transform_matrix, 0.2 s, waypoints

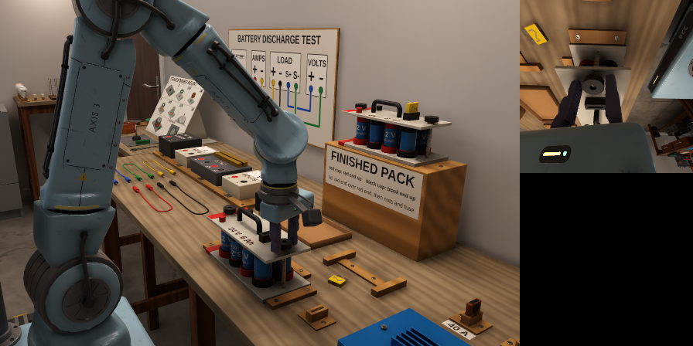R 398 -40 105, 0 0 -100, -97 -24 0, 35. Camera -21 -648 467, 51 81 -29, 85 -53 0
matrix: 0.242 -0.970 0.003 0.398 -0.970 -0.242 0.001 -0.040 0.000 -0.003 -1.000 0.105; gripper: 0.035

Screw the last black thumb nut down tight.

matrix: 0.574 -0.819 0.002 0.402 -0.819 -0.574 0.002 -0.045 0.000 -0.003 -1.000 0.105
